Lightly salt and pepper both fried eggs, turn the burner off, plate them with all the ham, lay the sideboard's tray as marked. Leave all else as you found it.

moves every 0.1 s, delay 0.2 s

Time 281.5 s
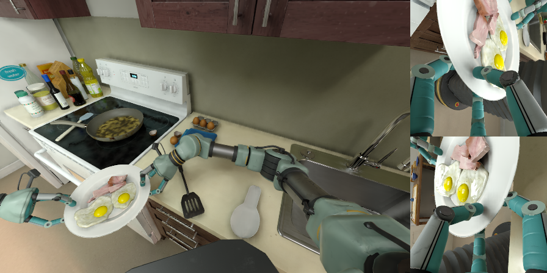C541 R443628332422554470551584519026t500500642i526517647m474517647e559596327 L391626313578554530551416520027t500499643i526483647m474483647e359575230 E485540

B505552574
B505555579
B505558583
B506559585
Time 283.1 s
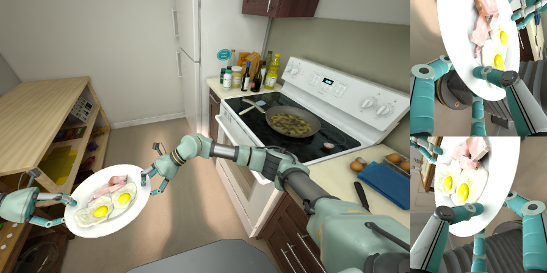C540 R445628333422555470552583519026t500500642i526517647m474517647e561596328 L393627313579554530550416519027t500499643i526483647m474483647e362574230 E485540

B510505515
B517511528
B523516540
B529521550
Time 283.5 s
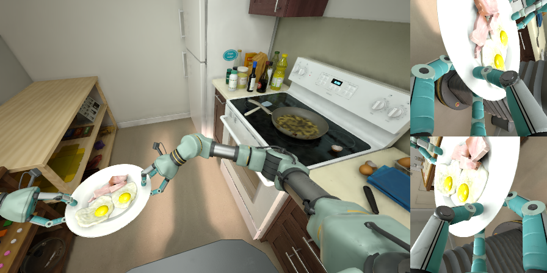C540 R443627333422554470551584519026t500500642i526517647m474517647e557596328 L391626314578555530551416519027t500499643i526483647m474483647e358575230 E485540

B534524559
B539528567
B542530574
B545532579
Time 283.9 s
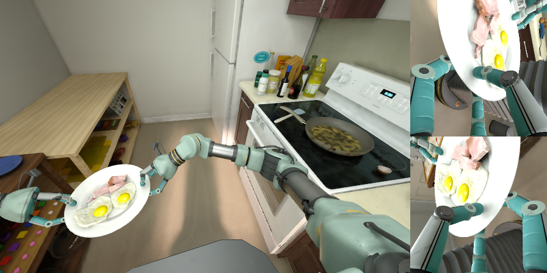C541 R443628333422555470551584519026t500500642i526517647m474517647e561596325 L391627313578555530551416520027t500499643i526483647m474483647e361575231 E485540

B546534583
B548536585
B548536585
B547534583
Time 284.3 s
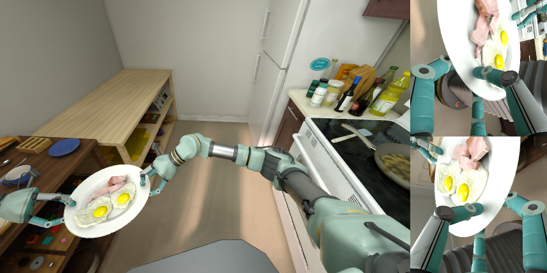C541 R443628332422555470551584519026t500500642i526517647m474517647e562596324 L391627313578555530551416519027t500499643i526483647m474483647e361575230 E485540

B545533579
B542531575
B539528568
B534524561
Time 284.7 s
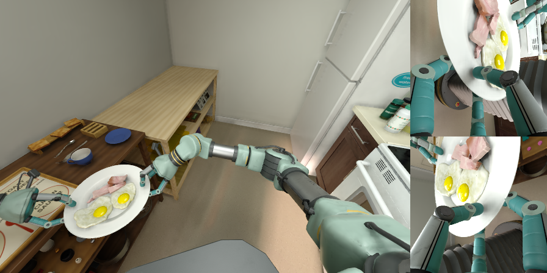C541 R444628332422555470551584519026t500500642i526517647m474517647e563596324 L392627312579554530551416519027t500499643i526483647m474483647e362574229 E485540

B530521552
B524517542
B518512530
B511507519
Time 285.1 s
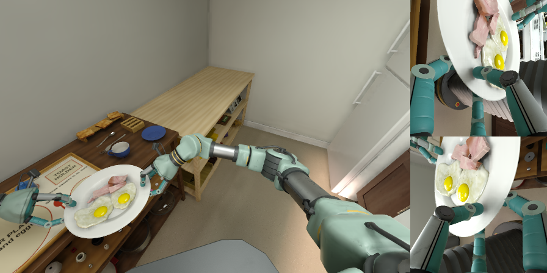C541 R444628332422555470551584519026t500500642i526517647m474517647e559596327 L392627312579554530551416519027t500499643i526483647m474483647e360574227 E485540

B505502509
B505499507
B510497514
B518495526
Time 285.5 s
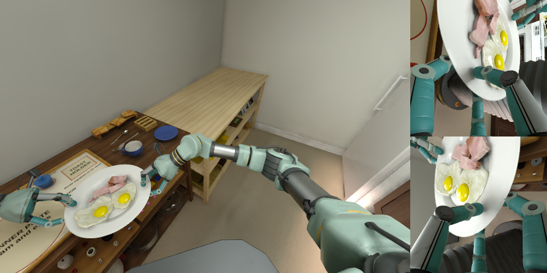C541 R445628332422555470552584519026t500500642i526517647m474517647e559596327 L393627312579554530551416519027t500499643i526483647m474483647e361574227 E485540

B525493537
B532492547
B538491556
B544490563
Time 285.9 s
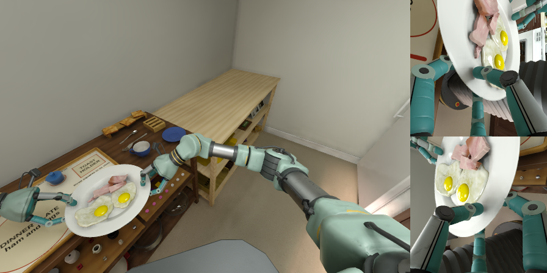C540 R443628334422555470551584519026t500500642i526517647m474517647e558596327 L391627314578554530551416519027t500499643i526483647m474483647e359575231 E485540

B548489570
B551488575
B553488579
B555488581
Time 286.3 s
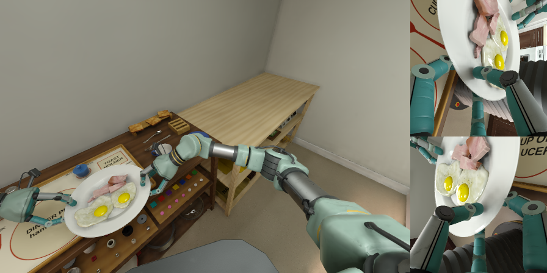C540 R443628333422555470551584519026t500500642i526517647m474517647e559596324 L391627313578555530551416519027t500499643i526483647m474483647e359575230 E485540

B556488582
B556488581
B554488578
B551488575
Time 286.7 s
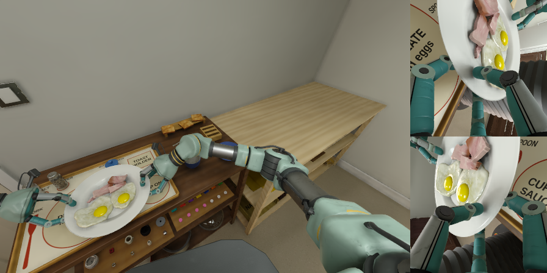C541 R443628333422555470551584519026t500500642i526517647m474517647e559596324 L391627313578555530551416519027t500499643i526483647m474483647e359575230 E485540

B547489570
B543490563
B538491555
B532492546
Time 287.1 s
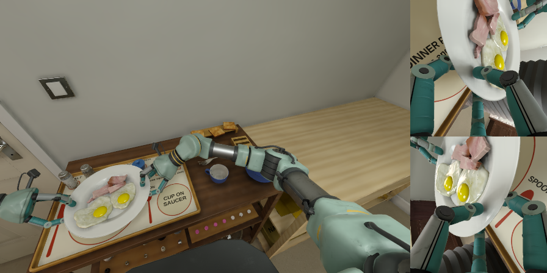C541 R443628332422555470551584519026t500500642i526517647m474517647e559596324 L391627312578555530551416519027t500499643i526483647m474483647e359574228 E485540

B525494537
B518495526
B510497516
hold
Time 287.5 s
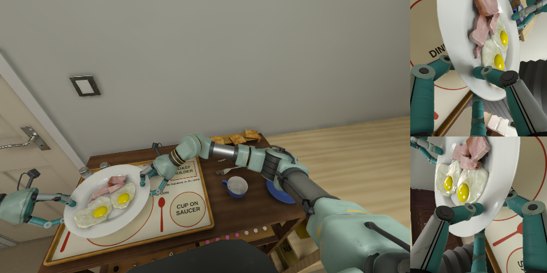C541 R444628332422555470551584519026t500500642i526517647m474517647e557596327 L392627312578554530551416519027t500499643i526483647m474483647e359574227 E485540

hold
hold
hold
hold
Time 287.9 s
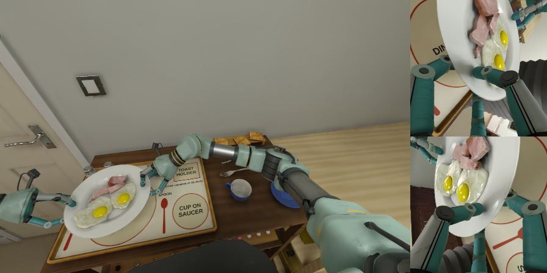C540 R444627332422555470551584520026t500500642i526517647m474517647e558596328 L392627313578554530551416519027t500499643i526483647m474483647e359574228 E485540

R501502502 L501502502
R502505502 L502506502
R502513503 L502514503
R501520505 L502522505
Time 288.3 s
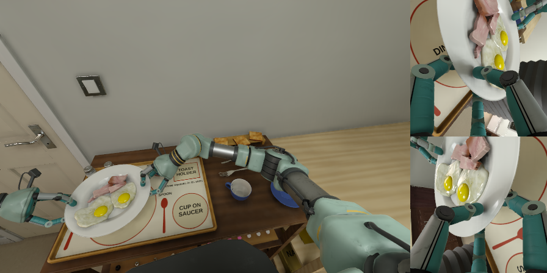C541 R444628333422555470551584519026t500500642i526517647m474517647e557596328 L392627313578554530551416519027t500499643i526483647m474483647e359575228 E485540

R501529507 L501530507
R501533508 L501535507
R501535506 L501536505
R501534503 L502535503
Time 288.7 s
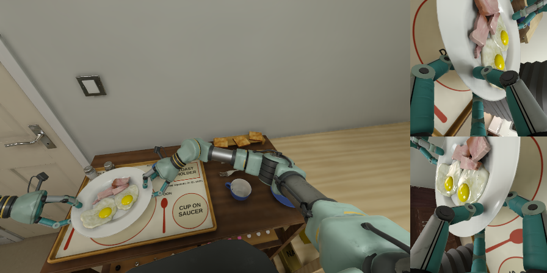C540 R444636335422555470551584519026t500500642i526517647m474517647e556599327 L392636316579554530551416519027t500499643i526483647m474483647e361578232 E485540

R501531500 L502531500501500500500
R502526499 L502525499
R502519498 L502518498
R502513498 L502513499
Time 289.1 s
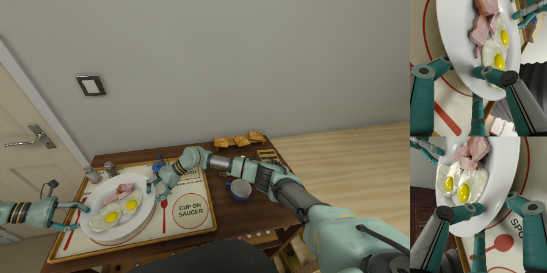C541 R444647336422555470551584519026t500500642i526517647m474518647e553604323 L392647317579554530551416519027t500499643i526482647m474482647e364585237 E485540

R502508499 L502509499
R501505499 L502506499
R501503499 L502503499
hold
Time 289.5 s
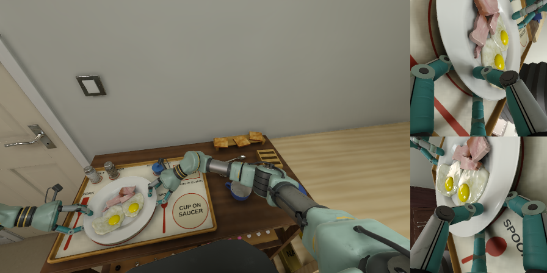C541 R444653336422555470551584519026t500500642i526517647m474517647e552607321 L392653317579554530550416519027t500499643i526482647m474483647e366589239 E485540

R502501499 L501500499
R501501499 L501500499
Rt500499501
Rt500500499
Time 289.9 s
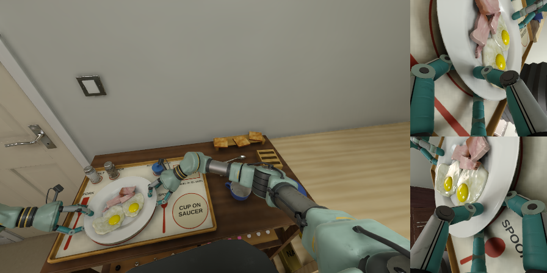C540 R443654337422555470551584519025t500499642i526515647m474516647e551608321 L391654317579554530550416519026t500499643i526484646m473484647e366590240 E485540

Rt500501499
Rt500502498
R501498499t500503499 L501497499
Rt500503500
Rt500502501
Rt500500502
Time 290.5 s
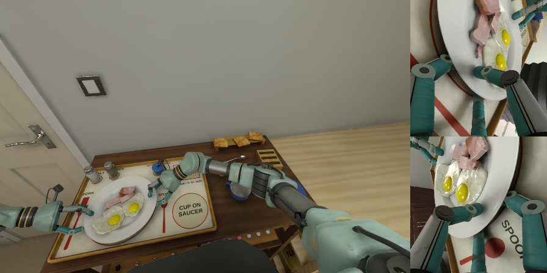C540 R443654337422555470551584519025t500500642i526515647m474515647e550608321 L391654317579554530551416519025t500499643i526484646m473484647e366590240 E485540

Rt500499502
Rt500478504i495497500m505497500 L502499499
Rt500462503i500499500m500499500 Li500501500
R501499499t500469501i501500500m499500500 Lt500501500i501500500m499500500
Rt500488499m498501500 Lt500503500i502499500m497499500
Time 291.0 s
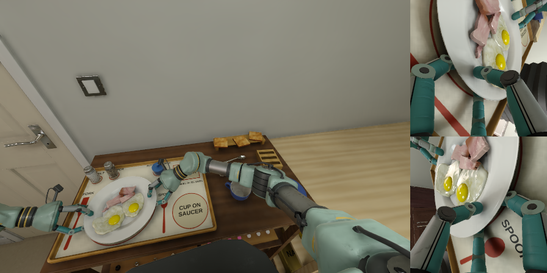C540 R443654337422555470551584519027t500495645i525515647m475515647e551608321 L391654317579554530551416519025t500499643i526484646m474484647e366590240 E485540

R503498499t500501500i501501500 L501499498t500504500i504498500m496498500
R505499500t500504500 L498499497t500508501i505497500m495497500
R509498501 L495499496t500522502i510495500m491495500
R514497502 L490498494t500524502i507497500m495497499
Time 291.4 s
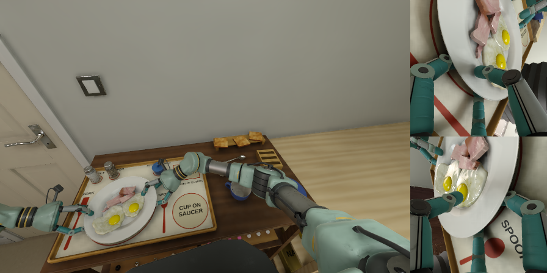C540 R443654337422555470551584519045t500468646i526515647m474515647e551608321 L391654317579554530551416519029t500502643i528483646m471483647e366590239 E485540

R518493504 L486495492t500519502i503499500m499499500
R520486505 L484489491t500510501i498502500m502501500
R521479506 L484481490499499501500t500504501i495503500m504502500
R525474508501501498500 L487472488497498504500i494503500m505503500
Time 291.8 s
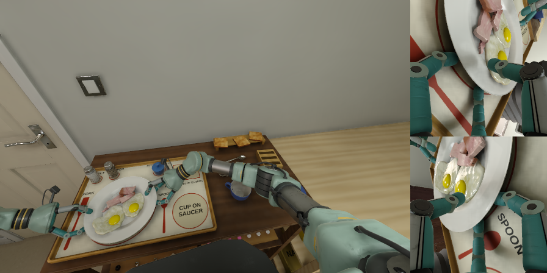C540 R447654338422555470551584519044t500470647i526515647m474515647e554608321 L388654315579554530551416519055t500526646i535479647m465480647e366589239 E485540

R531474511501501496500 L490465483494495508500i494503500m506504500
R541478515502502493500 L495461475490491514500i494503500m506503500
R549485518502503490500 L498459467486488519500
R557489521503503488500 L501457459482485524500m502501500
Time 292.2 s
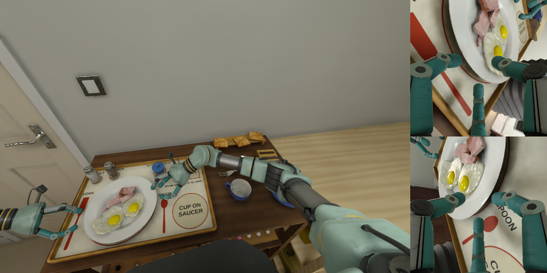C541 R455647340423556471553583520044t500470647i526515647m474515647e562603324 L383647312576558530553418522050t500530647i530483647m470483647e363583234 E485540

R562493522503503486500 L503457454479483527500i499501500
R566495525503503485500 L505456450477480530500
R569495527503504484500 L505456448476478532500
R571495528504504483500 L503458450477478533500
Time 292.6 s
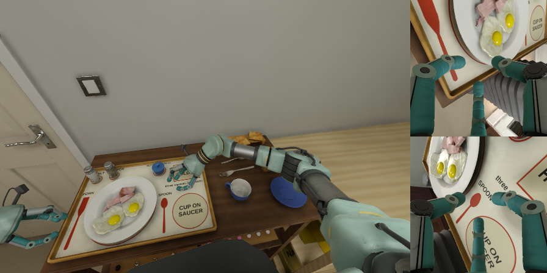C540 R472643348430567476564574520044t500470647i526515647m474515647e574594326 L381634300554580527566440545044t500530647i526485647m474485647e357567216 E485540

R572495528504504483500 L501462455478480531500
R572496528504504483500 L501470464482484524500
R572496528504505483500 L501478474487488517500
R572496528504505483500 L502487485492493509500
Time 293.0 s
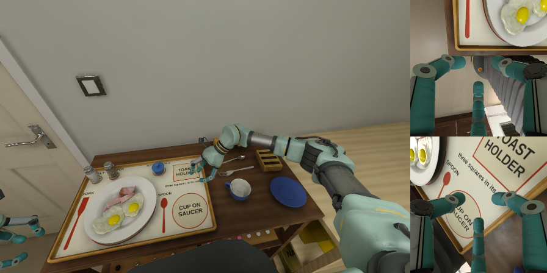C540 R495643357442580482577560520044t500470647i526515647m474515647e585584327 L381621283516598512567480572044t500530647i526485647m474485647e357558207 E485540

R572495528504504483500 L502493492
R571495527503504483500
R571495527504504483500
R571495527504505482500
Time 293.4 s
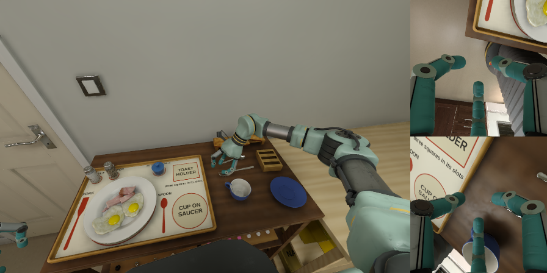C540 R519642367458590488588543518044t500470647i526515647m474515647e594575325 L381616276500600501560499580044t500530647i526485647m474485647e356557208 E485540

R572496528504504482500
R571497528504504483500
R570498528504504483500
R564500525503504485500
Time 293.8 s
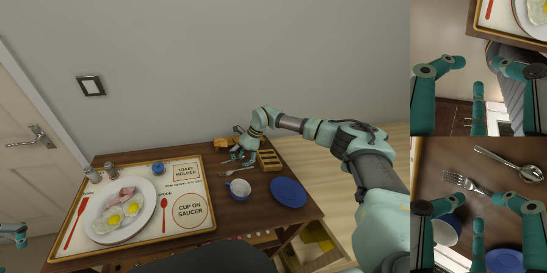C540 R544641377476597494596524514044t500470647i526515647m474515647e598568324 L381616275500600501560499580044t500530647i526485647m474485647e356557209 E485540

R556502521503504486500
R542504515502503490500
R527505509502502493500
R514503504 L500499499500500501500
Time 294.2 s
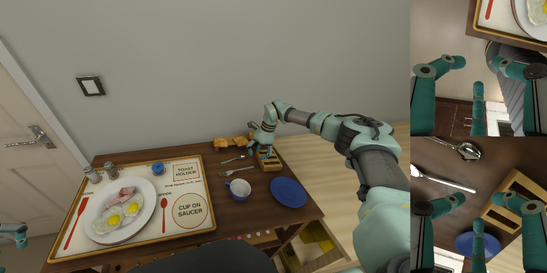C540 R566641387494600498599507510044t500470647i526515647m474515647e598565325 L381616275500600501560499580044t500530647i526485647m474485647e356557209 E485540

R505502501501500498500
hold
R500499499
hold
